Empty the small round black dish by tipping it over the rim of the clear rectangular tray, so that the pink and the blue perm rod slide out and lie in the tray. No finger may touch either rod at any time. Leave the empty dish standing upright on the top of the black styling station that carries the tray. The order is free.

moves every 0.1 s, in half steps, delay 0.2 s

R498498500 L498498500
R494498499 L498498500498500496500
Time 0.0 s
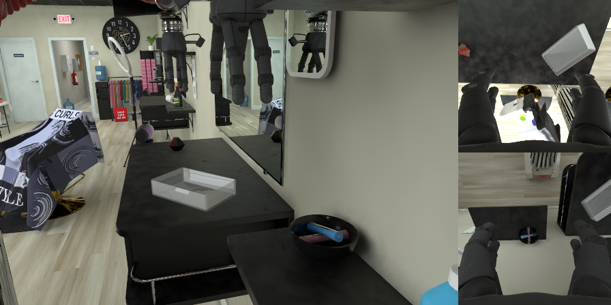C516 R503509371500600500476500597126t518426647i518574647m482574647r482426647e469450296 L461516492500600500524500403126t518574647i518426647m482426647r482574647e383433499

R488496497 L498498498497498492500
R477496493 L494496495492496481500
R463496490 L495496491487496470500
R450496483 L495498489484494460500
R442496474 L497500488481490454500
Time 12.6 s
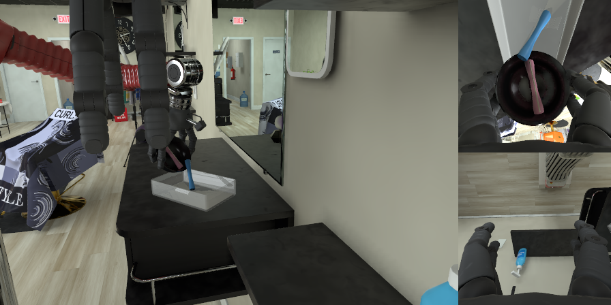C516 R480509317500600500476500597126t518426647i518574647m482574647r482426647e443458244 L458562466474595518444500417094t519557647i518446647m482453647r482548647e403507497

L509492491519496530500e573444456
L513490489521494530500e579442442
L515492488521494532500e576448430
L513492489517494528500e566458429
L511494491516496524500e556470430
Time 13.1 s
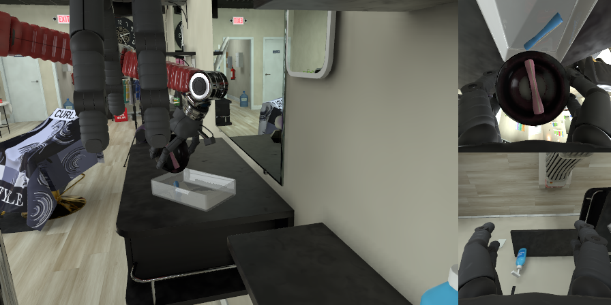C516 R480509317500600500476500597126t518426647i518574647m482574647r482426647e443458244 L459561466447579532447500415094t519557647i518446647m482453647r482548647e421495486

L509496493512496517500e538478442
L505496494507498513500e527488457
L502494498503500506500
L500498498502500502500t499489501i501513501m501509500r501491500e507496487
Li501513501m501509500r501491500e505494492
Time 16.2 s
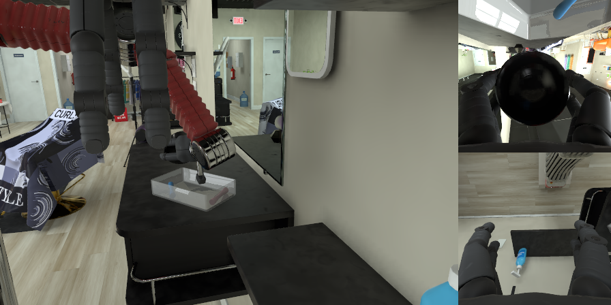C516 R481509317500600500476500597126t518426647i518574647m482574647r482426647e443458244 L467556468458521588410500457094t518556647i518446647m482453647r482547647e443484448

L500488504458506481500
L498486504448506478500
L499490508442506476500
L499496510440506475500e435466618
L499500512440506477500e423490620
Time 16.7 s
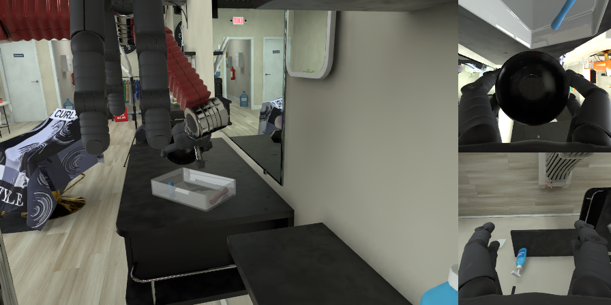C516 R481509316500600500476500597126t518426647i518574647m482574647r482426647e443458244 L467555469469557576408500462094t518556647i518446647m482453647r482547647e435467467

L499502514442506478500e411514619
L498504518442504478500
L495504526442502480500
L495502530440502479500
L492504537440502479500
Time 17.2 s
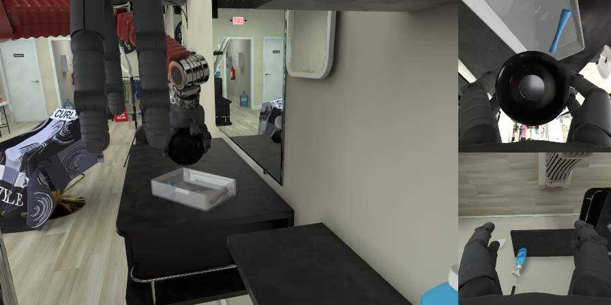C516 R481509317500600500476500597126t518426647i518574647m482574647r482426647e443458244 L468557472488593534406500466094t518556647i518446647m482453647r482547647e411469497

L489506545440500479500
L486508553442498482500
L484508559442496480500
L481514564442494480500
L479522566446494480500
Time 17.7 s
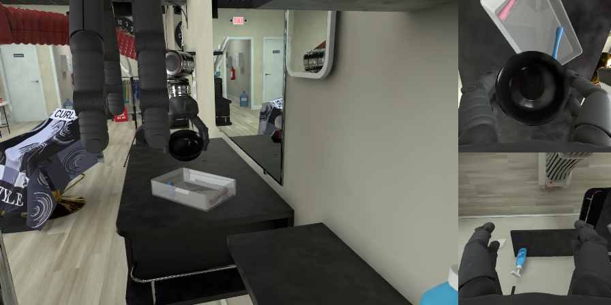C516 R480509317500600500476500597126t518426647i518574647m482574647r482426647e443458244 L466560482507598479406500467094t518556647i518446647m482453647r482547647e383478512

L479540564452492481500
L482556556458490481500
L486560541469494485500e505544494
L491552523483498490500e519536492
L495540510e517526492
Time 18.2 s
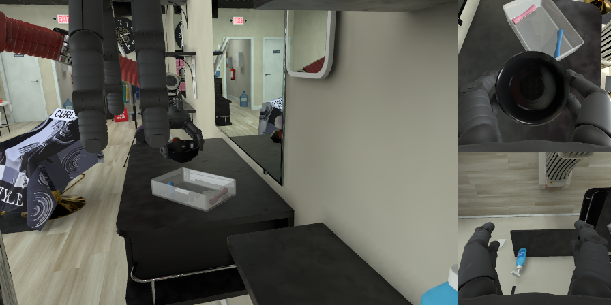C516 R480509317500600500476500597126t518426647i518574647m482574647r482426647e443458244 L462568496524578443408499460094t518556647i518446647m482453647r482547647e375488513

L496528502498500498500e511514493
L498516502e510512497
L498508500
L498502500
hold
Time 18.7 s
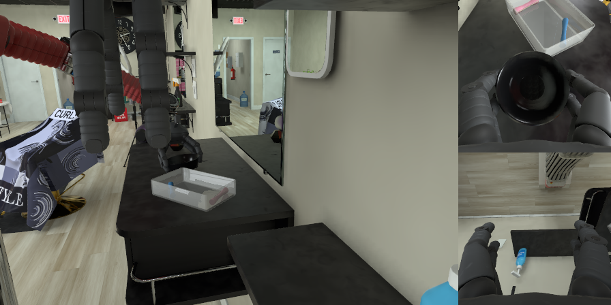C516 R480509317500600500476500597126t518426647i518574647m482574647r482426647e443458244 L461579500529572436409501459094t518556647i518446647m482453647r482547647e379495511

hold
hold
L498498498
L498502498
L498504500
L498496500
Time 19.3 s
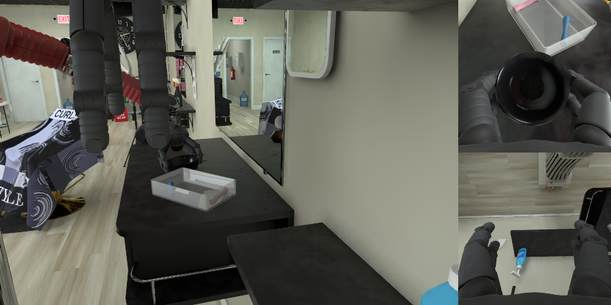C516 R480509317500600500476500597126t518426647i518574647m482574647r482426647e443458244 L461580499529572437409501459094t518556647i518446647m482453647r482547647e379495511

hold
hold
hold
hold
hold
Lt500493501i501510501m501506500r501494500
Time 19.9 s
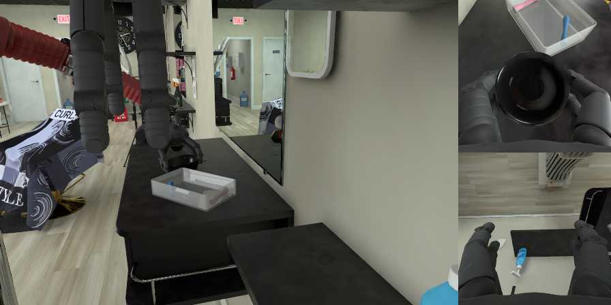C516 R480509317500600500476500597126t518426647i518574647m482574647r482426647e443458244 L461580499528572437409500459094t518556647i518446647m482454647r482547647e378495511

L498494500t500498500i500503500m500502500r500498500
Lt500501500i500499500m500499500r500501500
L500492500
L500492500i500499500m500499500r500501500
L498492500t500501500m500499500r500501500
L498488502t500503500i500497500m500497500r500503500
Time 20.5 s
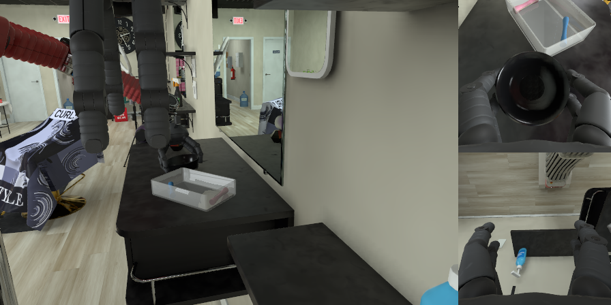C516 R480509317500600500476500597126t518426647i518574647m482574647r482426647e443458244 L461579499529572437409501459098t518558647i518444647m482452647r482549647e378494512

L498480504t500505500i500492500m500489500r500510500
L495468506t500506500i500489500m500483499r500516499
L493456509500500502500t500508500i500488500m500479498r500515499
L490442517t500509499i500490499m500481497r500511499
L487430525t500509500m500489499r500509500
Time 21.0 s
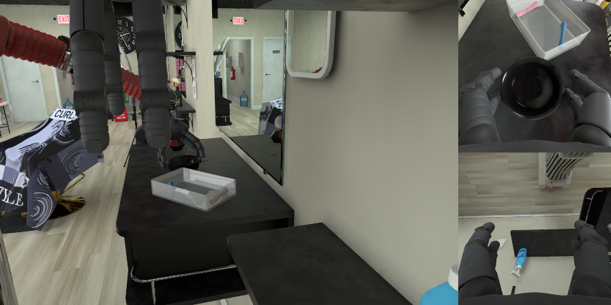C516 R480509317500600500476500597126t518426647i518574647m482574647r482426647e443458244 L461573501528572437409500459118t518566647i518432647m482434647r482565647e376492513

L484428533t500505500i500497500m500498501
L482426538r500503500
L482436536m500503501
L484448533
L489468523
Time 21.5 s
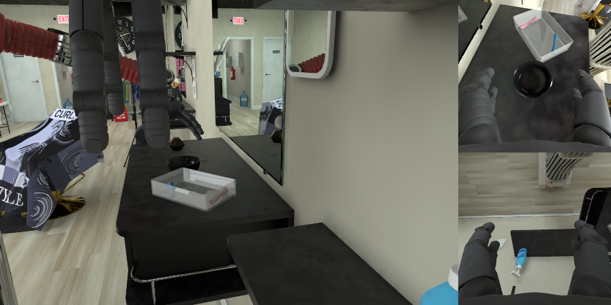C516 R480509317500600500476500597126t518426647i518574647m482574647r482426647e443458244 L457556509528572437409500459126t518574647i518426647m482425646r482574647e370486514

L492480515
L495488506
L498494502
hold
hold
